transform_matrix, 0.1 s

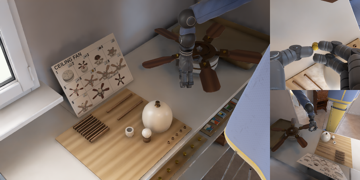R 668 -116 930, -6 4 -100, -91 41 7, 4, tips 0 -15 159, 15 15 161, -15 6 158. Base. Camera -250 747 1996, 64 -39 -66, -55 -84 -3
matrix: -0.415 -0.908 -0.056 0.668 -0.910 0.414 0.037 -0.116 -0.010 0.067 -0.998 0.930; gripper: 0.004; thumb: 0.000 -0.015 0.159; index: 0.015 0.015 0.161; middle: -0.015 0.006 0.158
base: 0.000 0.000 0.000

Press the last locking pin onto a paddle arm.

matrix: -0.530 -0.846 -0.059 0.718 -0.848 0.528 0.051 -0.157 -0.012 0.077 -0.997 0.938; gripper: 0.000; thumb: 0.000 -0.010 0.156; index: 0.015 0.008 0.158; middle: -0.015 0.007 0.158
